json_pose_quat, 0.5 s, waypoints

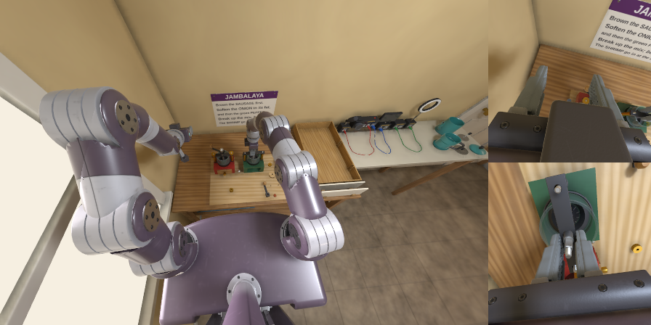R 573 -111 1034, -1 0 -100, -100 2 1, 20. L 536 216 1297, 82 5 -57, 6 -100 0, 60. Base. Camera 12 -6 1838, 52 -5 -85, -10 -100 0
{"right": {"position": [0.573, -0.111, 1.034], "rotation": [0.004, 0.701, -0.713, -0.002], "gripper": 0.020}, "left": {"position": [0.536, 0.216, 1.297], "rotation": [0.013, -0.886, -0.025, -0.463], "gripper": 0.060}, "base": [0.000, 0.000, 0.000]}

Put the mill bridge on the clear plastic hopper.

{"right": {"position": [0.572, -0.111, 1.028], "rotation": [0.004, 0.698, -0.716, 0.000], "gripper": 0.007}, "left": {"position": [0.536, 0.217, 1.296], "rotation": [0.014, -0.886, -0.022, -0.463]}, "base": [0.000, 0.001, 0.000]}
